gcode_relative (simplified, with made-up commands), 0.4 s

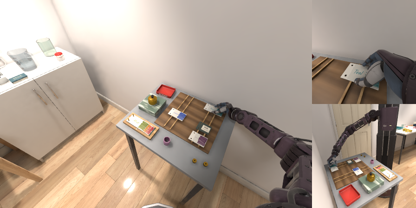R 571 -445 805, 51 51 -70, 70 -71 0, 26, tips 13 12 105, 13 65 106, 5 37 63, -8 34 56, -18 33 50. Base. Head -10 47. Camera 129 -17 1387, 68 -12 -73, -17 -99 0

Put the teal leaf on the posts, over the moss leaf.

G91 G1 X0.0 Y0.0 Z6.0 A0.0 B0.0 C0.0 S11.6
M100 (thumb) 0.0 9.8 -1.8
M100 (index) 0.7 -10.0 -2.6
M100 (middle) 0.0 0.0 -2.6
M100 (ring) 0.0 0.0 -2.6
M100 (little) -0.1 -0.1 -2.0
